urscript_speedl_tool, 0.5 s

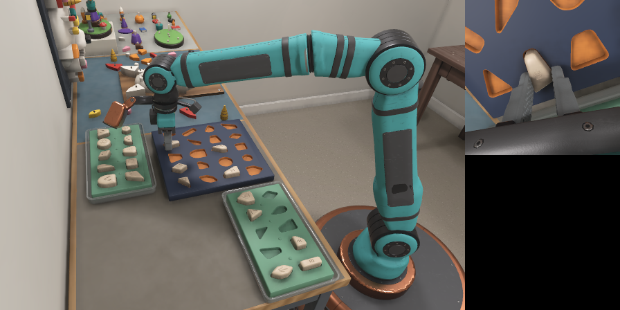R -155 637 816, 0 100 0, 15 0 -99, 23. Base. Camera 673, 4 64 77, 100 -6 0

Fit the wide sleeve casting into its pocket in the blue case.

speedl(in_tool([-0.001, 0.000, -0.004, 0.00, 0.00, 0.00]), a=5)
rq_move(167)
set_base([0.000, 0.000, 0.000])
